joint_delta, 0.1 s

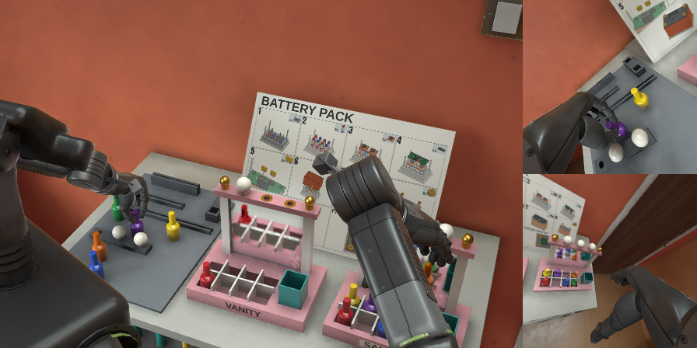R joints 106 63 -73 117 -107 98 -116, 458 -291 343, 0 0 -100, 96 -26 0, 96, tips 15 -12 123, 21 106 124, 4 106 125, -13 107 122, -28 104 102. L joints 99 76 -118 118 40 -56 80, 447 372 75, 0 0 -100, -96 -29 0, 8, tips 15 -33 124, 24 -57 125, 6 -56 125, -10 -40 66, -21 -39 60. Torso joints 265. Camera -201 -626 1039, 59 55 -59, 68 -73 -1

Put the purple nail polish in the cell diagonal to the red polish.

L506504503505508494493492t501490498i499501499m500504499r500500498l501500498
